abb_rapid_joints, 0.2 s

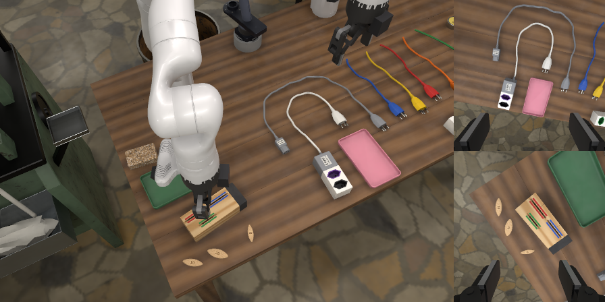R joints -14 25 14 88 -6 68 -103, 483 -517 1090, -1 0 -100, -74 67 0, 66. L joints 53 37 18 47 -11 97 140, 454 -74 1203, 0 0 -100, 0 100 0, 85. Camera 778 -645 1819, -42 27 -87, 62 78 -5
T_ROB_R: MoveAbsJ [-14.5,24.5,13.9,88.5,-5.8,68.1,-102.6], vmax, fine, tool0;
T_ROB_R: g_MoveTo 66.3;
T_ROB_L: MoveAbsJ [53.0,36.9,18.5,46.8,-11.1,97.5,140.4], vmax, fine, tool0;
T_ROB_L: g_MoveTo 85.4;

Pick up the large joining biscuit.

T_ROB_R: MoveAbsJ [-22.1,28.1,3.9,86.0,-2.1,66.1,-92.1], vmax, fine, tool0;
T_ROB_L: MoveAbsJ [53.0,37.0,18.5,46.6,-11.1,97.7,140.4], vmax, fine, tool0;
